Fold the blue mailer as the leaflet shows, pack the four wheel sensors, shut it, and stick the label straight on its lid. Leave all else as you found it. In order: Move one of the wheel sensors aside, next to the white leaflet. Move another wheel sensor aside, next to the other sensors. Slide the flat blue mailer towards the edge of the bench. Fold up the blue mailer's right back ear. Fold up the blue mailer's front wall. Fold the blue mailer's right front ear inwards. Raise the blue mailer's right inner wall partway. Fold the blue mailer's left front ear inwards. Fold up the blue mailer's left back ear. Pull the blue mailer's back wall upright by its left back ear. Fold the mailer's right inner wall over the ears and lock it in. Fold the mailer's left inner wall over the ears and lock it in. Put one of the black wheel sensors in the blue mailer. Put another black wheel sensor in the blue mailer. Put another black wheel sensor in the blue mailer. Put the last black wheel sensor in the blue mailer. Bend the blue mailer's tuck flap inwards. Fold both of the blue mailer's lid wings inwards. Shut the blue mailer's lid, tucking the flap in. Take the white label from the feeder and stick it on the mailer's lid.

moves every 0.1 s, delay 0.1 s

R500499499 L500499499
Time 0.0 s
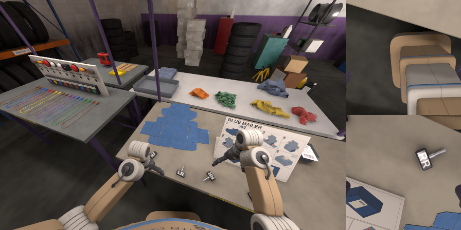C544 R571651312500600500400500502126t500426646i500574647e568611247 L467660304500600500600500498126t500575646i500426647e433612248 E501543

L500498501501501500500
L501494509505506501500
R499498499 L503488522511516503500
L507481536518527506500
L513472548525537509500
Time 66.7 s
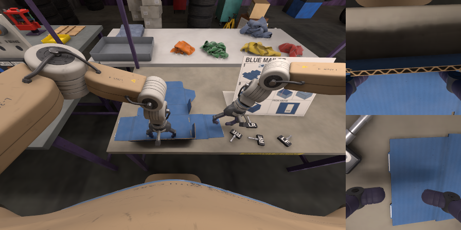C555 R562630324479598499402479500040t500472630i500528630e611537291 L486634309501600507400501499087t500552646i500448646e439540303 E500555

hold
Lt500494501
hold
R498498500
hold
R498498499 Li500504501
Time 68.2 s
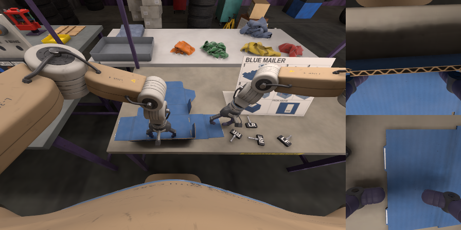C555 R560636327479598498402479497040t500472630i500528630e607541294 L486634310501600507400501499087t500552646i500448646e439540303 E500555

R494499499
R488499498
R490499499 Lt500492501
R493499499
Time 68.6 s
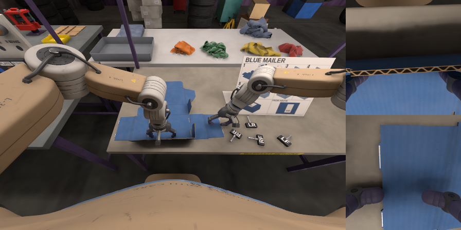C555 R558637327479598498402479496042t500469630i500528630e605542295 L486634310501600507400501499087t500553646i500449646e439540303 E500555

R495496499t500505500
R496491499t500506499 Li500505502
R495487499t500508498 Lt500491501
R494484499t500509498
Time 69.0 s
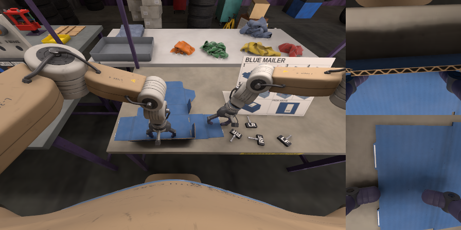C555 R557636327480598498402480496045t500466631i500528630e605541295 L486634310501600507400501499087t500553646i500449646e438540303 E500555

R492482499t500510497
R489481499t500511497
R486480499t500511497
R482479498t500511497 Li500506501
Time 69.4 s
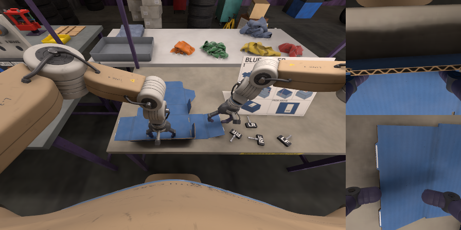C555 R556629327480598499402480497044t500468631i500528630e605538295 L486634310501600507400501499087t500552646i500449647e438540303 E500555

R478479498t500511497
R477481498t500510498 Lt500490500
R490485499e498490502 Li500506500
R509488499500500503500t500500501
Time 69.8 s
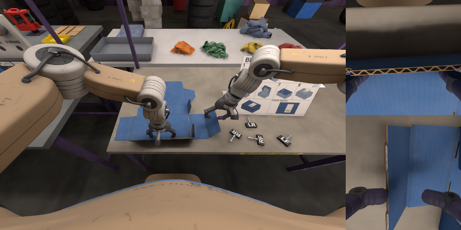C555 R549621327479598499402479496034t500477628i500528630e602534297 L486634310501600507400501499087t500552646i500448647e438540303 E500555

R524498500500500509500t500494502
R530511500500500516500t500493502 Lt500492501i500508501
R527522500499500519500 Li500508501
R519526500499500518500 Li500508501
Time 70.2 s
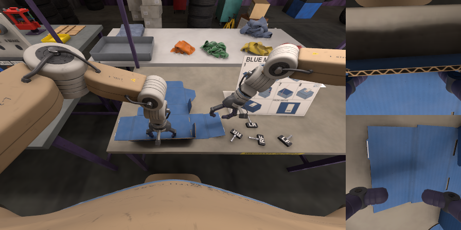C555 R557620327467595498406467496037t500474630i500528630e613534290 L486633310501600507400501499087t500552646i500448646e439539303 E500555

R509525500500500512500
R500520499501500506500
R491512498501500503500 Lt500490501
R484506498500500502500 Li500508502
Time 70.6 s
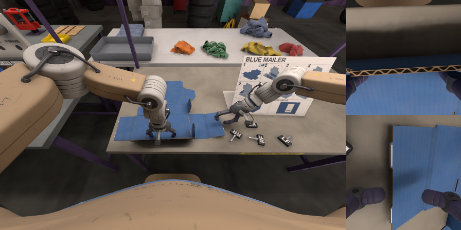C555 R561630327450587497413450496039t500472630i500528630e618543285 L486633309501600507400501499087t500552646i500448646e438539303 E500555

R480499499
R479495499 Lt500490501
R482484498
R484473498500500498500e496484504 Li500509501
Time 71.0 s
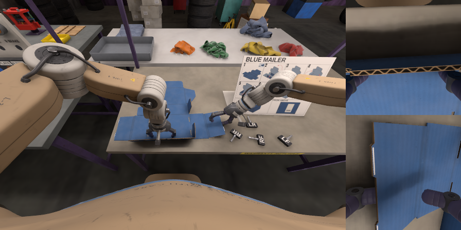C555 R554632327449586497414449496040t500472630i500528630e616545287 L486633310501600507400501499087t500552646i500448647e438539303 E500555

R484466499
R483467499500500498500
R480470498500500501500
R476473498500500505500
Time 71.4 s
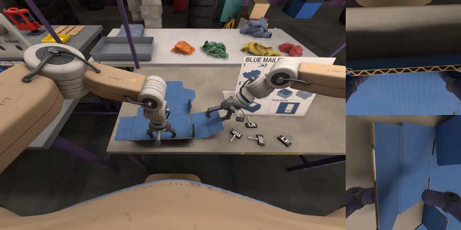C555 R547620327451587498413451496040t500471630i500528630e615539289 L486634310501600507400501499087t500552646i500448647e438539303 E500555

R474475498500500507500 Lt500489500
R473476498500500507500
R471480498499500507500
R469484498499500506500t500501499 Li500509501
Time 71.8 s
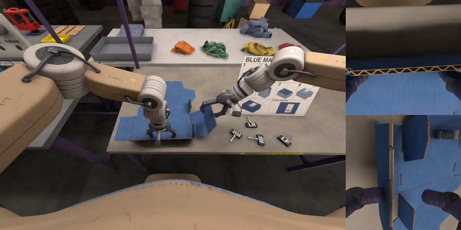C555 R537609326444583498417444497040t500471630i500528630e614537290 L486634310501600507400501499087t500552646i500449647e438539303 E500555

R468487498500500505500
R466489498500499505500e485500510
R466493498500500504500t500501500e483501512
R465498498e480503511
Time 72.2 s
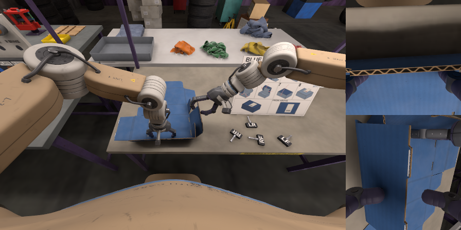C555 R524604326438578497422438497040t500471629i500528630e609538293 L486634310501600507400501499086t500551646i500448647e438540303 E500555

R465503498500500501500 Li500510501
R469504498t500496501i500505501 Lt500490501
R493499499501500498500t500491511i500517516
R521492500501500494500t500473518i500519515
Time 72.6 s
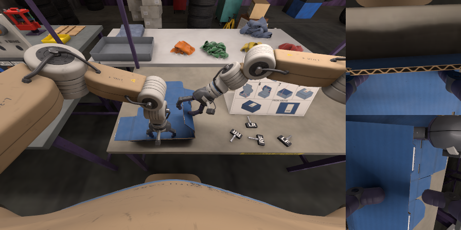C555 R510605325436577496423436497041t500471629i500529631e600539298 L486634310501600507400501499086t500551646i500448647e439539303 E500555

R538491500500500493500t500472515
R541493500500500493500i500508503 L499506497
R541495501500500493500t500491501 L499494497
R540495501500500493500t500502499 L499479498500502499500t500489500i500510500
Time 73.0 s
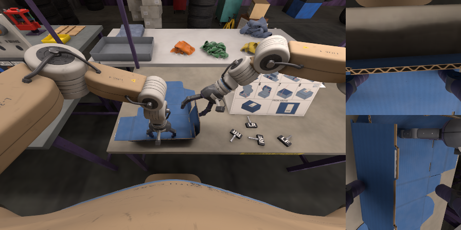C555 R522602326443582497418443497090t500442648i500549646e605534295 L486634310501600507400501499086t500551646i500449647e439539303 E500555

R539491500500500493500t500507498e515485490 L497465499500510499500t500493492i500512488
R536488498500500492500t500508499e511482491 L494458498500519498500t500496491i500511483e487464499
R520483492501500490500t500505499e502480496 L490457497500527498500t500496491i500507486e481458497
R499480485502500489500e491479503 L486461496500530499500t500498494e480462494
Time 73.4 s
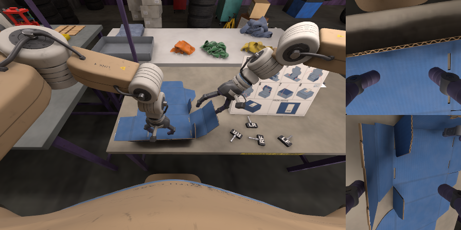C556 R540599326452587498413451497088t500446646i500551646e612528289 L485621309503600507401502513055t500538640i500466637e435529303 E500555

R483482482502500489500 L481467492499532499500
R475486482501500490500 L477473489499533499500t500499498
R470493484501500491500 L474482485499534498500t500498497
R469498486501500492500 L473490481499533499500t500495498i500504499
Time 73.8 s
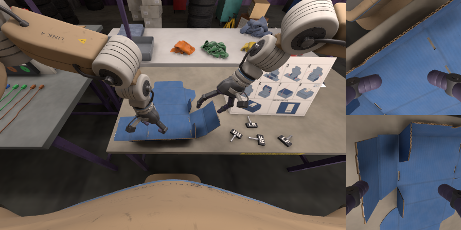C555 R536592320465594500406465496086t500449646i500551646e606520292 L478607306508600504417504556051t500536634i500468631e424516300 E500555

R469503487502500492500 L472497476499533499500t500491498i500513495
R469506488502500493500 L471503472499532499500t500499498i500499500
R470510489501500493500 L472509469500531499500t500502498e474504494
R472513491501500494500 L475513469500528499500e479508496
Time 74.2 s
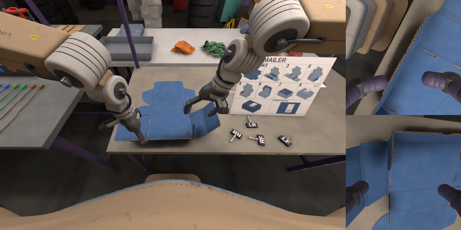C556 R524594315476597503403477495086t500449646i500551646e590517298 L467606296511599499453506588037t500529632i500475628e410514297 E500555

R474517491501500494500e458496506 L477516467499527499500e482511497
R476520492501500494500e459496503 L480516468499524499500
R479522494502501494500 L488510478500515500500
R481524495502501495500 L495503491
